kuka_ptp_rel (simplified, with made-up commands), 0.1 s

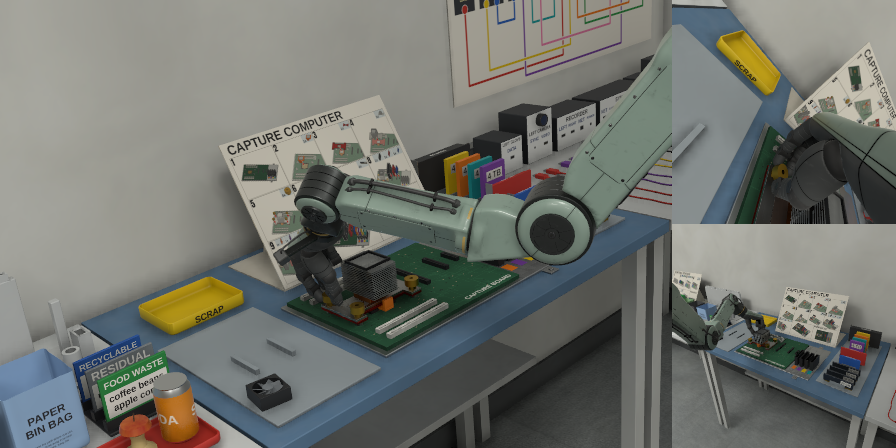R joints -28 31 70 -35 -81 33, 706 208 850, -5 -29 -96, 98 -19 0, 14, tips 18 39 148, 32 74 150, 8 71 149, -13 52 67. Torso joints 658. Base. Camera -389 1008 1493, 74 -56 -36, -63 -76 -11

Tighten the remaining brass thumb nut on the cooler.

PTP_REL {A1 0.06, A2 -0.17, A3 0.33, A4 0.36, A5 0.28, A6 -1.21}
GRIP(14.2)
